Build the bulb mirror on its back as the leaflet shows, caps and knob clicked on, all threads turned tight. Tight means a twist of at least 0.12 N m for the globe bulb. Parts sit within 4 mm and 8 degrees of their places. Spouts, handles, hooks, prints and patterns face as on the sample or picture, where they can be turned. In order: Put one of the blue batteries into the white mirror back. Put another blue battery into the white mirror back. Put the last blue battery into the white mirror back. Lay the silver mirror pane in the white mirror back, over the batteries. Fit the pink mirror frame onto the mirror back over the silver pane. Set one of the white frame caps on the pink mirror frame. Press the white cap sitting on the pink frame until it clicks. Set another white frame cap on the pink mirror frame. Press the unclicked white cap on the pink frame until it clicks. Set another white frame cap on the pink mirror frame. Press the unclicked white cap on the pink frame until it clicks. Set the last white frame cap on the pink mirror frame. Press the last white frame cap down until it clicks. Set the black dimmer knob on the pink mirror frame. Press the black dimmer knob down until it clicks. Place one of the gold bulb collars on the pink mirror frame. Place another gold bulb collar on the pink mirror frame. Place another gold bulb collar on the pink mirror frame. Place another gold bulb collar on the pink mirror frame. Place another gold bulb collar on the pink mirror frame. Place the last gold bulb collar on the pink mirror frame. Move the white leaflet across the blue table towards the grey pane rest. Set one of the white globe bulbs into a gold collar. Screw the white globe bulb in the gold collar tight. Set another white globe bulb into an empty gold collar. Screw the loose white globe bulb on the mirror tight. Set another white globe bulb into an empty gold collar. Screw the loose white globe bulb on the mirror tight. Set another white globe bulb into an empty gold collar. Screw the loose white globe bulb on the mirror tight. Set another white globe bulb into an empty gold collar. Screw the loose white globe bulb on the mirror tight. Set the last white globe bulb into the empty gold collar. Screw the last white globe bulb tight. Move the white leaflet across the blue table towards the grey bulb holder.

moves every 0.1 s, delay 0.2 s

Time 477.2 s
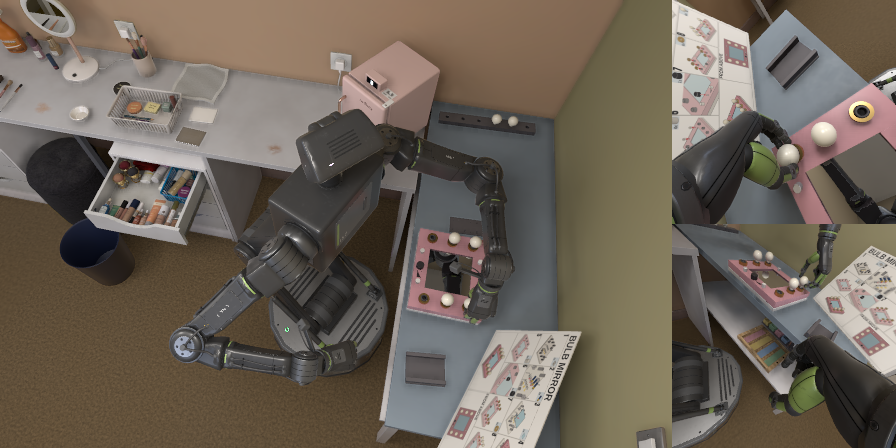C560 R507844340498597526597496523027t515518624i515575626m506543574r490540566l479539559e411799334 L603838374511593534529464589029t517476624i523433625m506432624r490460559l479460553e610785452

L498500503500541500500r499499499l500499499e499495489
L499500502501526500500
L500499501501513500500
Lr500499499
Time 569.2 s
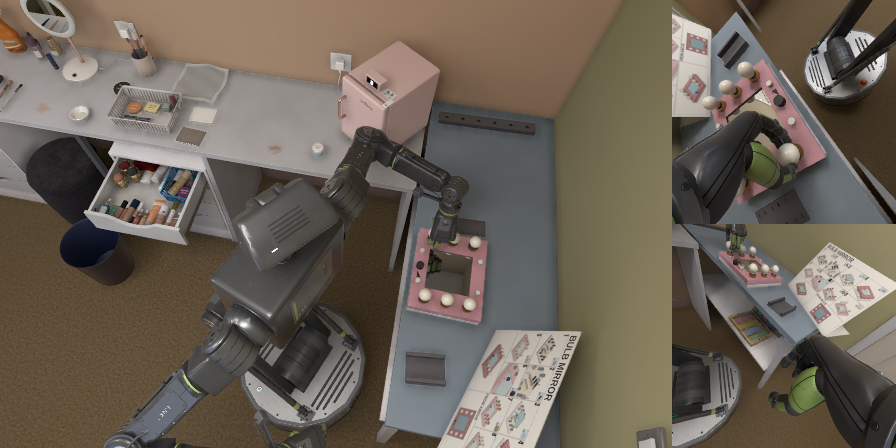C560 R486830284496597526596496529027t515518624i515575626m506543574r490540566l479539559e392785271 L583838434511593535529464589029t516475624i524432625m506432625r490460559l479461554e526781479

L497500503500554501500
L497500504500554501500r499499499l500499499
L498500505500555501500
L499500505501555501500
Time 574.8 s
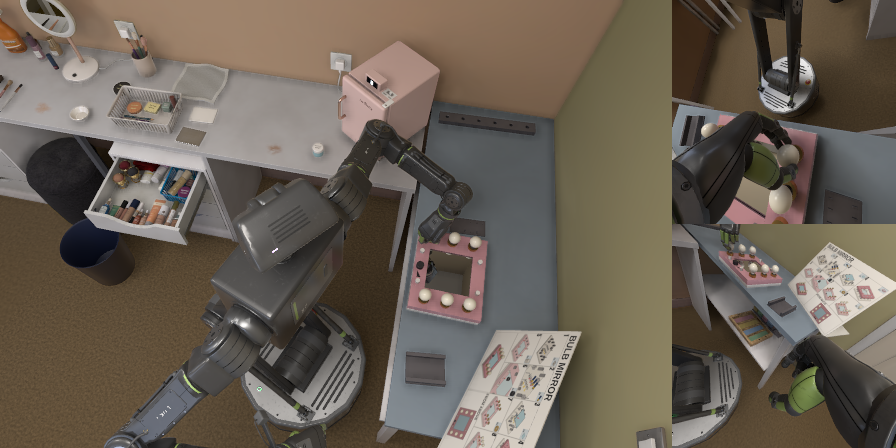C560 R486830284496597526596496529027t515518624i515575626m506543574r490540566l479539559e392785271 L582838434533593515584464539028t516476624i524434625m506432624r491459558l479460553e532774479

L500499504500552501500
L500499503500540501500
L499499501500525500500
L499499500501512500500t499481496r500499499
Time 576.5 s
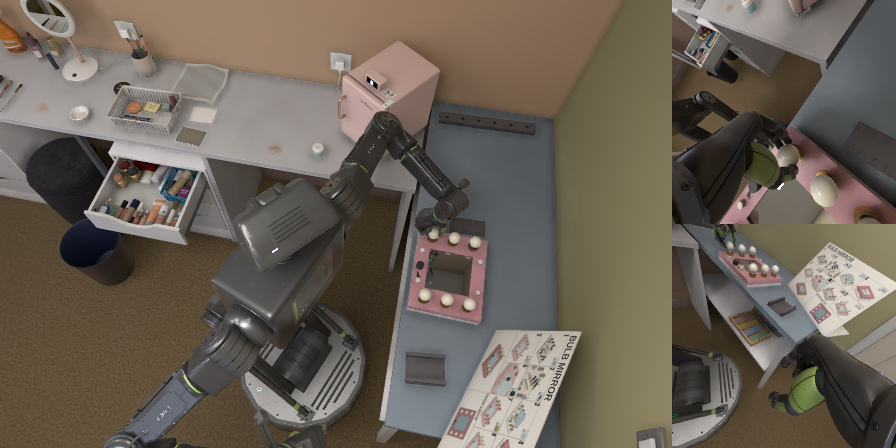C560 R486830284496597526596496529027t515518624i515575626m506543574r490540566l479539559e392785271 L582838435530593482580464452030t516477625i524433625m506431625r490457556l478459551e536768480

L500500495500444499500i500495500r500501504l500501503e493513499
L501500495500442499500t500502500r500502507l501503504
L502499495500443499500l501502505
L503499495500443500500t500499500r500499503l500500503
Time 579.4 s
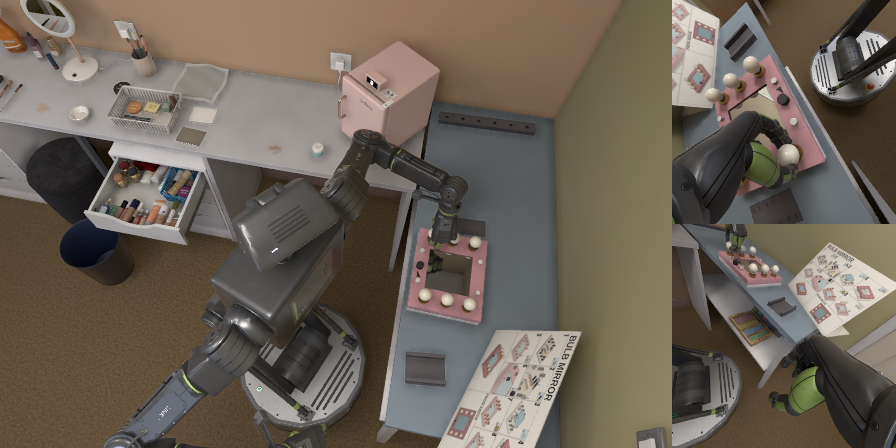C560 R486830284496597526596496529027t515518624i515575626m506543574r490540566l479539559e392785271 L582838434507593536520464591028t516476624i524433625m506432625r490460561l479460555e524784478

L496500503499555501500r500499497l500500498
L497500504499555501500
L498499504500554501500
L499500504500554501500r499499499l500499499
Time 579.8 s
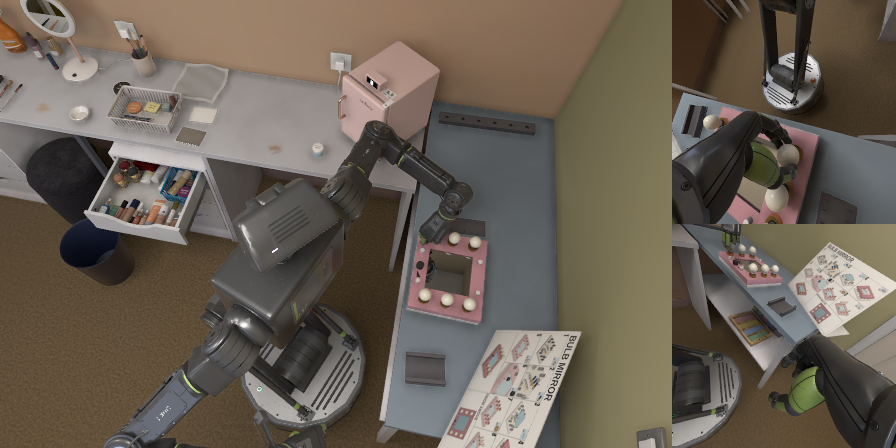C560 R486830284496597526596496529027t515518624i515575626m506543574r490540566l479539559e392785271 L582838434529593522575464555028t516476624i524433625m506432625r490460558l479460553e531776479

L499500505500555501500
L500499505500553501500
L500499503500540501500r500498499l500499499
L500499502500525500500
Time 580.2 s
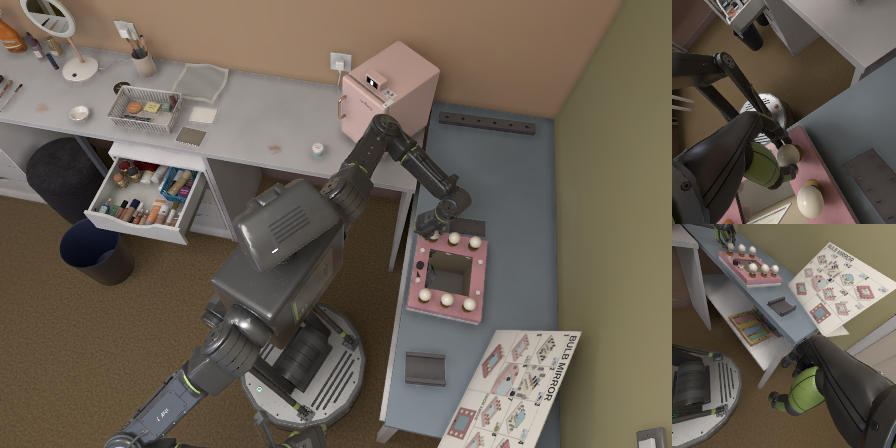C560 R486830284496597526596496529027t515518624i515575626m506543574r490540566l479539559e392785271 L582838435534593490590464474028t516476624i524433625m506432625r490459557l478459552e535770479

L499499501500511500500
L499499501
hold
hold
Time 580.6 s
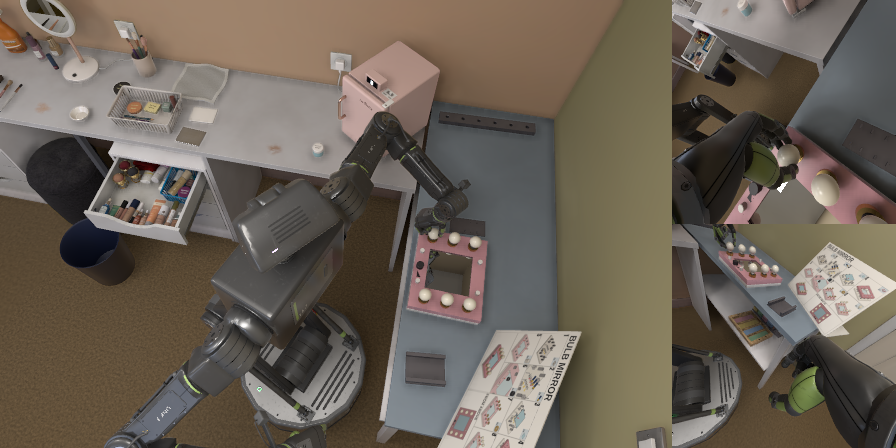C560 R486830284496597526596496529027t515518624i515575626m506543574r490540566l479539559e392785271 L582838435529593479577464447029t516476624i524433625m506432625r490457556l478458551e535768480

L500499500500500500500
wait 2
L499499500
Lt500488498i499504499m500504499
L499499500501498500500t500498500i500501500m500501500
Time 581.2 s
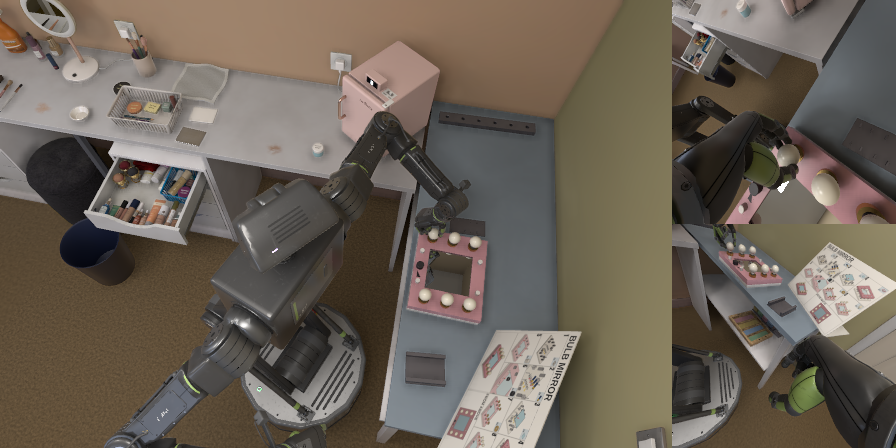C560 R486830284496597526596496529027t515518624i515575626m506543574r490540566l479539559e392785271 L582838435529593479576464446028t516476624i524433625m506432625r490457556l478458551e536768480

L499499500501494500500t500502500i500498500m500498500
L499499499500486500500t500503500i500496500m500496500
L500499497500475500500t500505500i500493500m500493500r500501501l500501501
L500500496500459499500t500504499i500494500r500501502
L500500495500448499500t499502499i500496500r500502506l501502505
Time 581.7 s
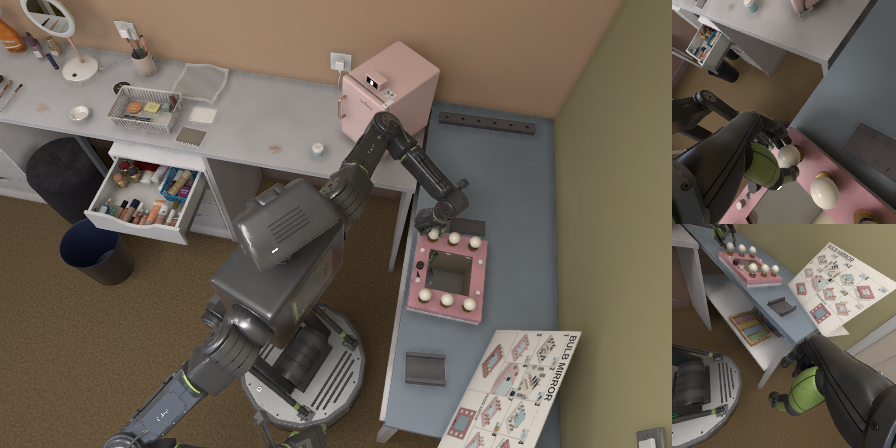C560 R486830284496597526596496529027t515518624i515575626m506543574r490540566l479539559e392785271 L581838435531594482581465453034t516480625i524431625m507430625r490457556l478458551e536768480

L500499495500444499500t499500500r500501504l501501504e492514499
L502499495500443499500r500501507l501501506
L502499495500443500500t500499500r500501505
L503499495500443500500t500499500r500501503l500501503
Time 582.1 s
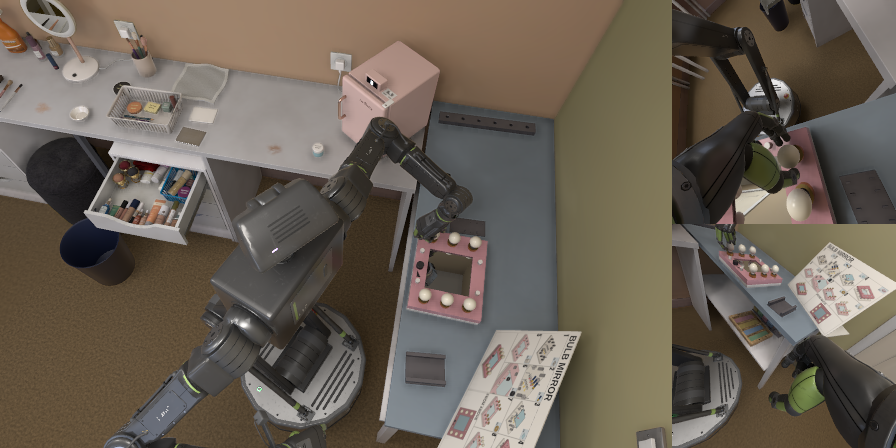C560 R486830284496597526596496529027t515518624i515575626m506543574r490540566l479539559e392785271 L582838434535593507592464517043t515483624i524425625m507425625r490459561l478460555e534773479

L503500496500443499500r500500502
L504500497501443499500r500500501l500500501
L504499498500443500500
L505499499500443499500
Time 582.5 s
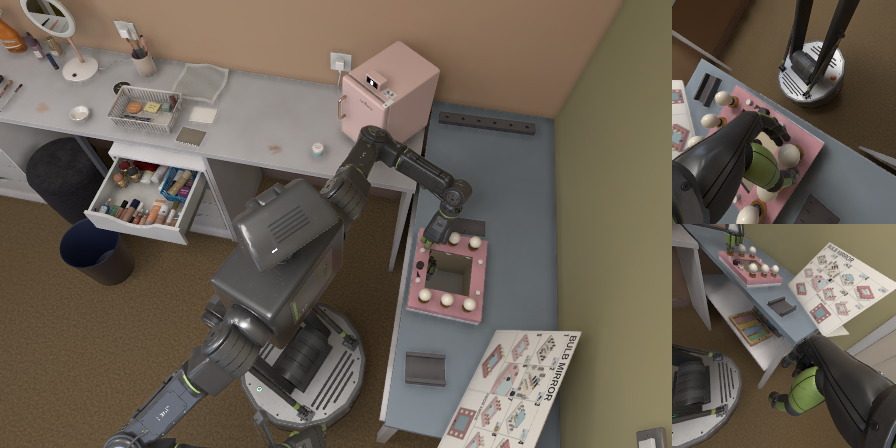C560 R486830284496597526596496529027t515518624i515575626m506543574r490540566l479539559e392785271 L582838434518593531547464581042t515482624i524425625m507425625r490460565l478461559e527782478

L505499500501443499500
L504499500500450500500
L503499500500464500500
L502499500500479499500
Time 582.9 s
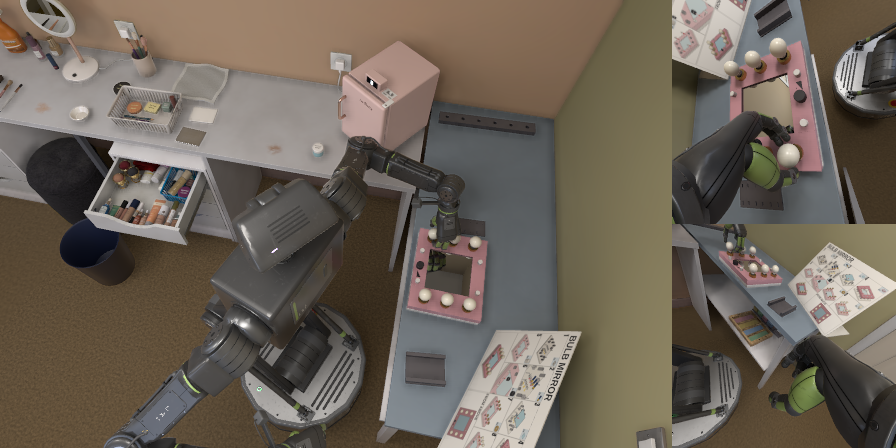C560 R486830284496597526596496529027t515518624i515575626m506543574r490540566l479539559e392785271 L583838434492593535479464591042t515482624i524425625m507425625r490460566l478461559e520790475

L501500499500491500500
hold
hold
L500499499501501500500t500496500i500503500m500503500
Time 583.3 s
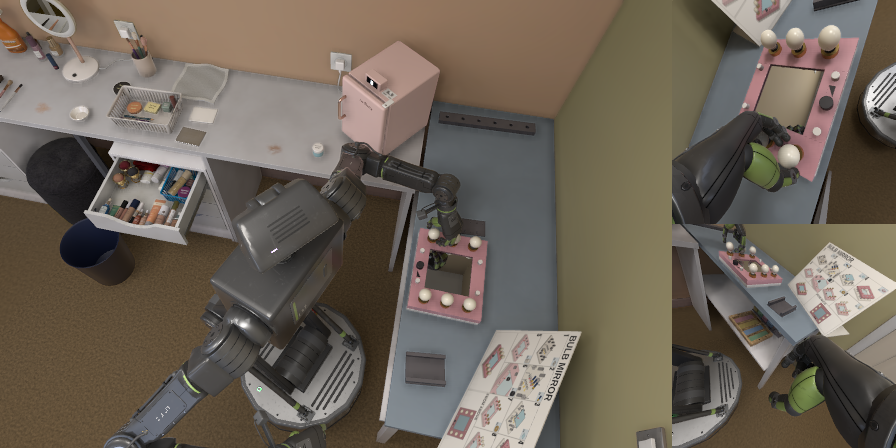C560 R486830284496597526596496529027t515518624i515575626m506543574r490540566l479539559e392785271 L583838434477593527440464571042t515482624i524425625m507425625r490460566l478461559e516794474

L500500499501503500500t500495500i500505500m500505500
L500500499500505500500t500494499i499502500m500503499r500500499
L500500499500508500500t501488498i499504500m500505499r500500497l501500497
L499500499500515500500t501482496i499507499m499507498
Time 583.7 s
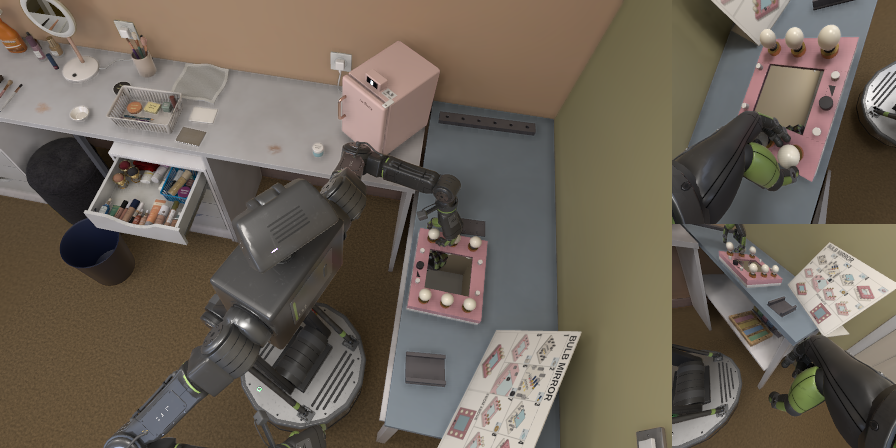C560 R486830284496597526596496529027t515518624i515575626m506543574r490540566l479539559e392785271 L583838434477593528441463572037t515479624i524428625m507427625r490460566l478461559e517794474

L498500498500525500500r500500497
L498500497500538500500t500482495i500507498m500507498r500500497l501500498
L497500498500549501500m500508498l501500498
L496500499499555501500m500507498r500500497l500500498
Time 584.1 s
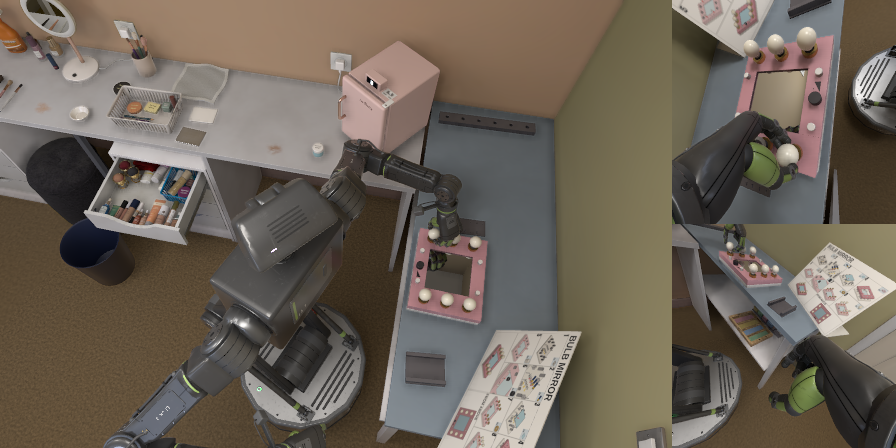C560 R486830284496597526596496529027t515518624i515575626m506543574r490540566l479539559e392785271 L583838434484593533459463584029t516475624i523432625m506431624r490460563l479461557e518791475

L496500499499555501500i499506499r500500497l500500498
L495500500500556501500l500500498
L496500501500556501500r500499498l500499498
L496500502500555501500
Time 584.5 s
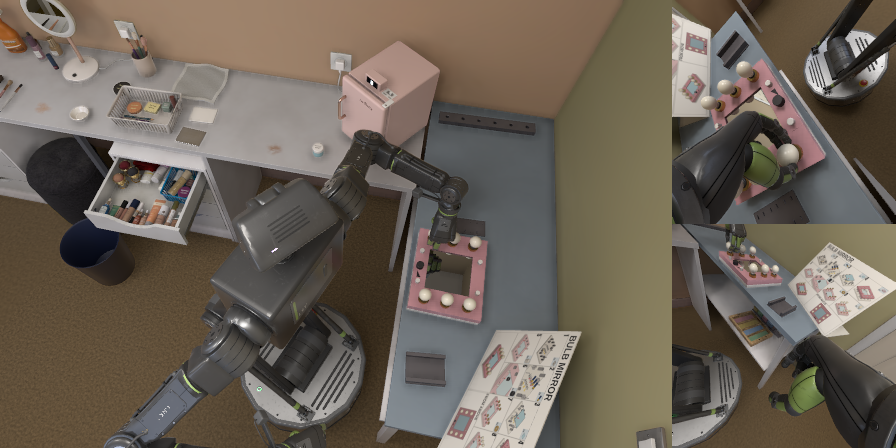C560 R486830284496597526596496529027t515518624i515575626m506543574r490540566l479539559e392785271 L582838434511593535528463589028t516475624i524432625m506432624r490460560l479461554e525783478

L497500503500555502500
L497500503500556502500r499499498l500499499
L498500504500556501500
L499500504500556501500
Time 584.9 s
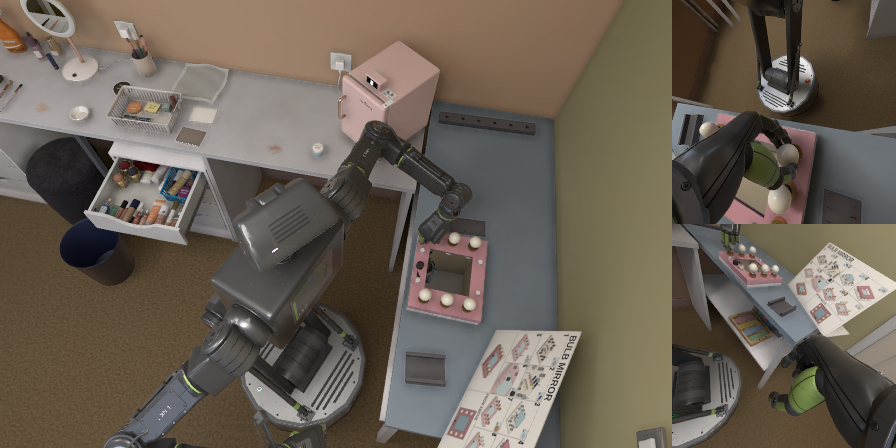C560 R486830284496597526596496529027t515518624i515575626m506543574r490540566l479539559e392785271 L582839434533593516584463540028t516475624i523432625m506432624r490459558l479460552e532775479

L499499504500553502500r500498499l500499499
L499499503501541502500
L499500502501526501500
L498500501500512500500
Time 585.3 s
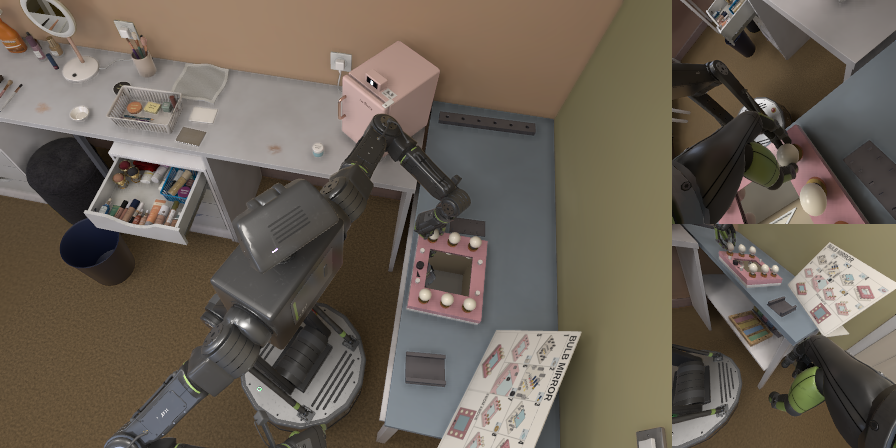C560 R486830284496597526596496529027t515518624i515575626m506543574r490540566l479539559e392785271 L582839435534593487587464466028t516476624i523432625m506432624r490458556l478459551e535769479

L498499500500504500500
hold
hold
L500499500500500500500
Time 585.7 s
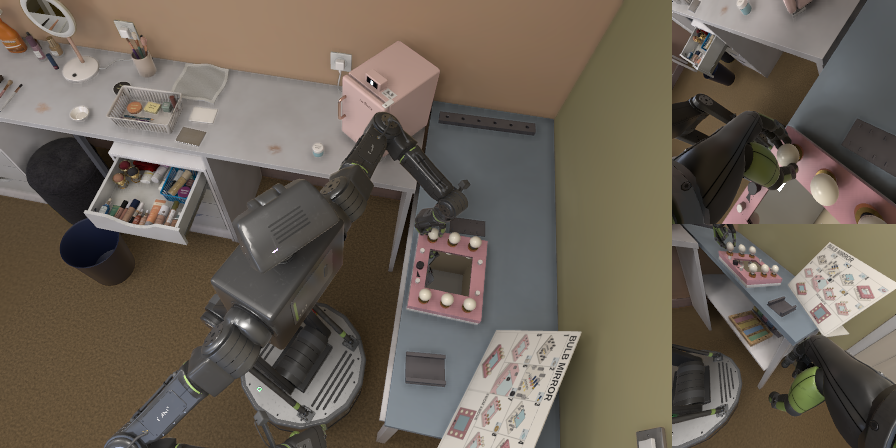C560 R486830284496597526596496529027t515518624i515575626m506543574r490540566l479539559e392785271 L582839435530593479576464447028t517475624i523432625m506432624r490457556l478458551e535768480

hold
Lt499483496
hold
hold
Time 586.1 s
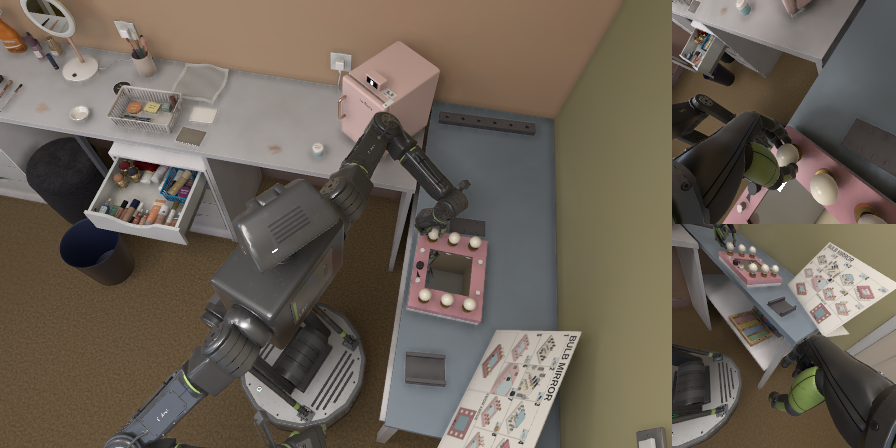C560 R486830284496597526596496529027t515518624i515575626m506543574r490540566l479539559e392785271 L582839435530593479576464447028t516475624i523432625m506432624r490457556l478458551e536768480

hold
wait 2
L499499499500499500500t499488497i499505499m500505498
L498499499501497501500t500496500i500501500m500502500
L498499499501490501500t500501500i500499500m500499500
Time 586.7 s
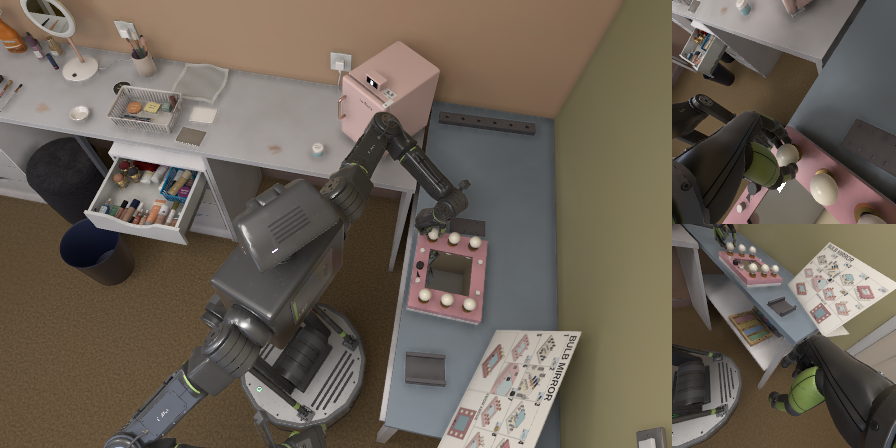C560 R486830284496597526596496529027t515518624i515575626m506543574r490540566l479539559e392785271 L582839435530593479576464447029t516475624i523432625m506431625r490457556l478458551e536768480

L498500498500481500500t500503500i500496500m500497500
L498500496500465500500t500504500i500495500m500495500
L499499495500450500500
L500499495500444499500e493513499
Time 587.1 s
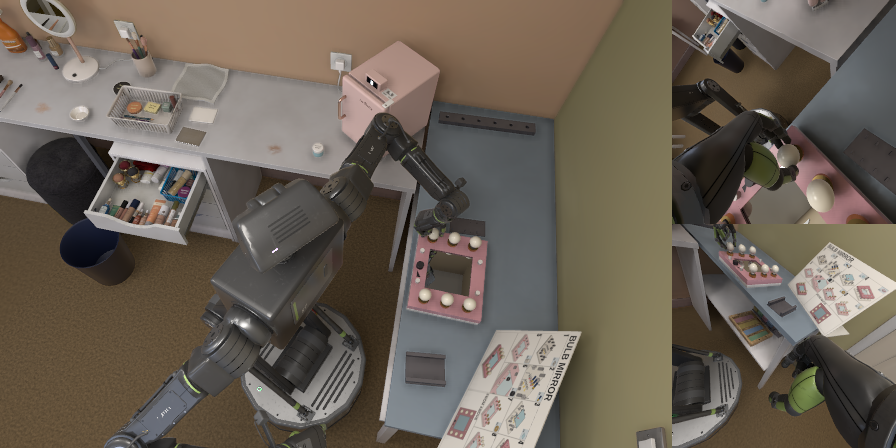C560 R486830284496597526596496529027t515518624i515575626m506543574r490540566l479539559e392785271 L582839435533593487586464464035t515479624i523429625m506429625r490457556l478458551e536769479

L501500495500443499500i500498500m500499500r500501502l500501501
L502500495500443499500t500501500m500499500r500502506l501502505
L503499495500443499500r500501504l500502504
L503499496500443499500i500499500m500499500r500503504l501502504
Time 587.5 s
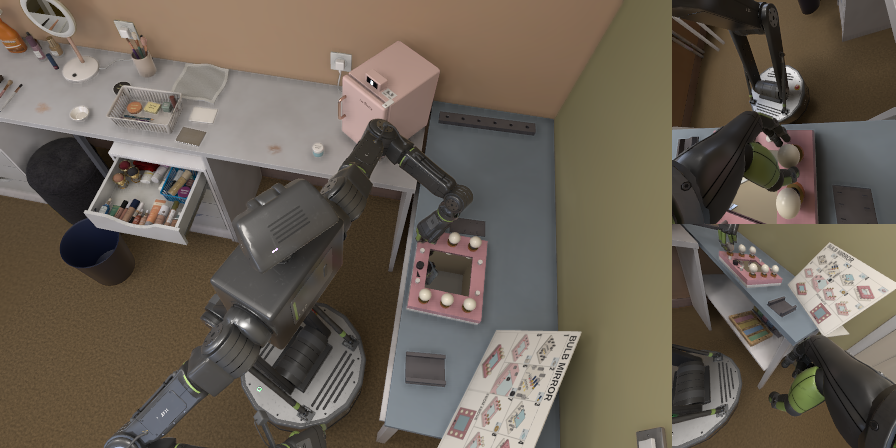C560 R486830284496597526596496529027t515518624i515575626m506543574r490540566l479539559e392785271 L582839434532593516585464540040t516481624i524426625m506426625r490458557l478459551e533774479

L504499497500443500500r500502504l501501504
L504499498500443500500l501500504
L505499498500443499500
L505500499500444499500r500500502
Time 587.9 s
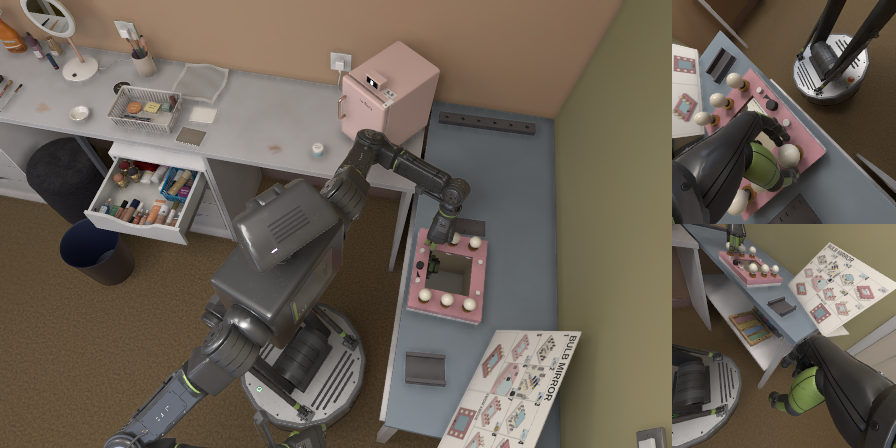C560 R486830284496597526596496529027t515518624i515575626m506543574r490540566l479539559e392785271 L582839434509593535525464590042t515482624i524425625m506425625r490461563l479461557e526783477

L504499500500446499500r500499501l500500501
L503499500500459499500r500499501
L502499500500474500500r500499501
L501500500501488500500
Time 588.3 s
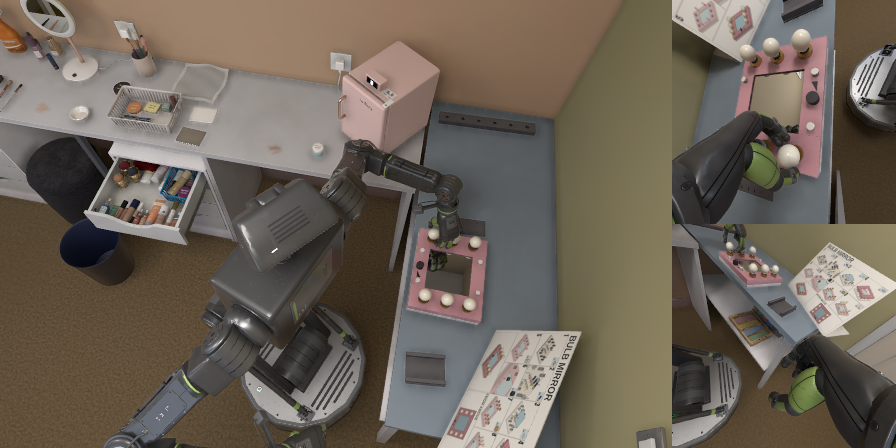C560 R486830284496597526596496529027t515518624i515575626m506543574r490540566l479539559e392785271 L583839434482593531452464580042t515482624i524425625m506425625r490460565l479461559e518792475

hold
L500500499500500500500
hold
Lt500494500i500506500m500505500
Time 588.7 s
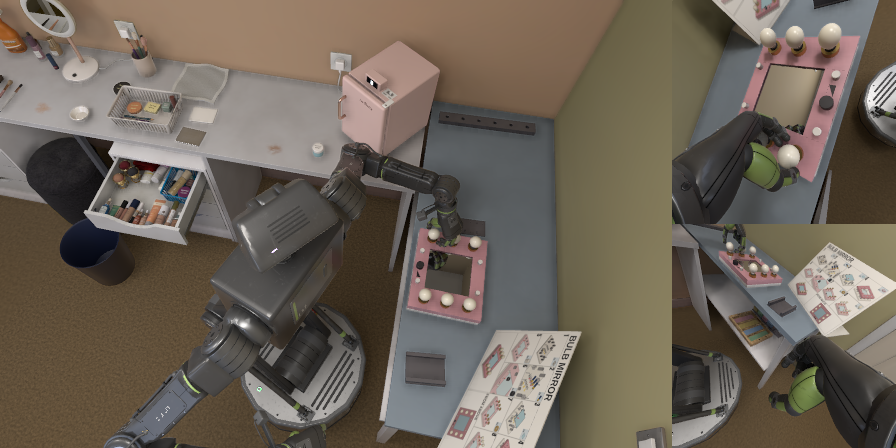C560 R486830284496597526596496529027t515518624i515575626m506543574r490540566l479539559e392785271 L583839434477593528440464571042t515482624i524425625m506425625r490460566l479461560e516794473

L500499500500501500500t500488500i500512500m500511500
L500499500500502500500t499492500i500508500m500508500
L501499499500504500500t500495498i500499499m500499499r500500499l500500499
L500500499500508501500t501485495i499502498m500502497r500500497l500500497
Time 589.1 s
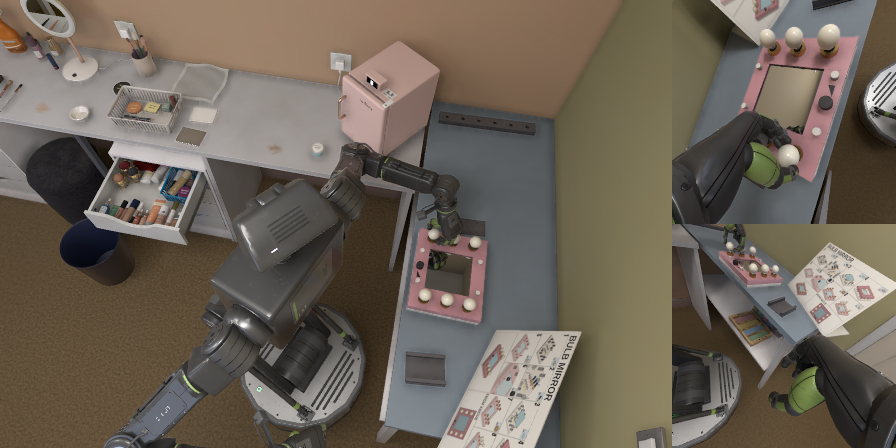C560 R486830284496597526596496529027t515518624i515575626m506543574r490540566l479539559e392785271 L583839434478593528441464572030t516477625i524432626m506431625r490460566l479461560e516794473

L500500499500516501500t502476492i499507497m500507496l501500497
L499499498500524500500t501476493i499509498m500508497r500500497
L499499497500529500500t501475492i499511497m500511497r500500497l501499498
L499499497500531500500l501500498
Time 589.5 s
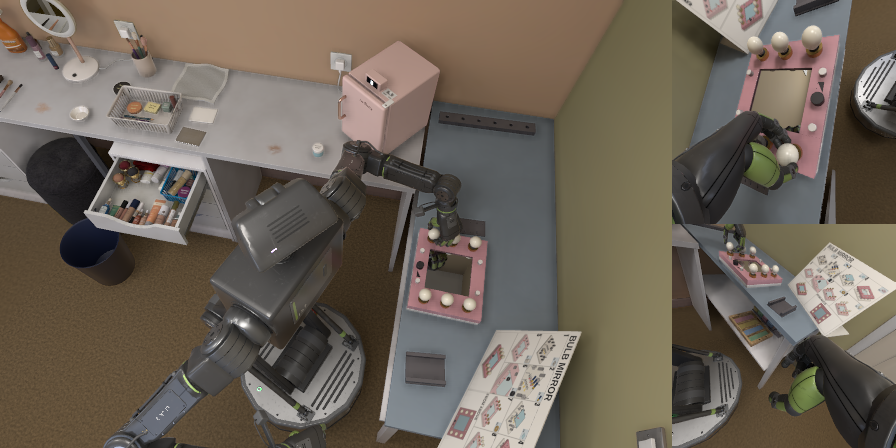C560 R486830284496597526596496529027t515518624i515575626m506543574r490540566l479539559e392785271 L583839434482593532455464581028t517475624i524432624m506431624r490460563l479461557e517793474

L498499497500532501500t500475492r500500497l500500498
L498499498500532501500l500500498
L498499498499528500500r500499497l500500498
L498499498499523500500
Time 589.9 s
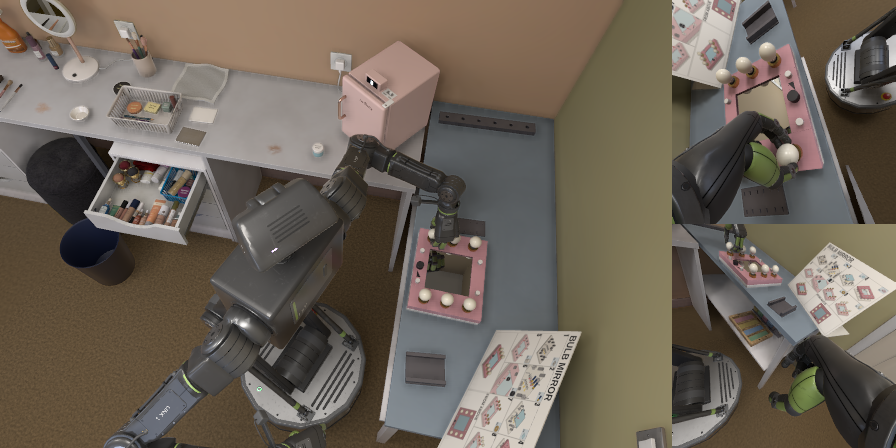C560 R486830284496597526596496529027t515518624i515575626m506543574r490540566l479539559e392785271 L582839434496593536489463592028t517475624i524433624m506432624r490460561l479460555e521788476

L498499498500521501500r500499498l500499498
L498499499500521501500
L498499499500521501500
L498499499500521500500i499510498r499499499l500499499
